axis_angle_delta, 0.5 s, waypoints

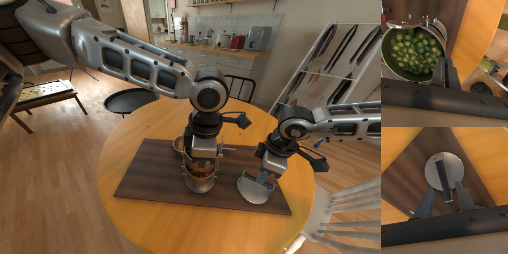R 374 -195 116, 0 0 -100, -91 41 0, 41. L 337 3 200, 1 0 -100, -100 -2 -1, 4. Base. Camera 125 10 496, 77 9 -63, 11 -99 0

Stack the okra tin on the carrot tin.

right position: 0.0 0.0 0.0
left position: 0.0 0.0 -3.1; rotation: -0.22 -0.98 -0.05 0.3; gripper: 0.0
base: 0.0 0.0 0.0
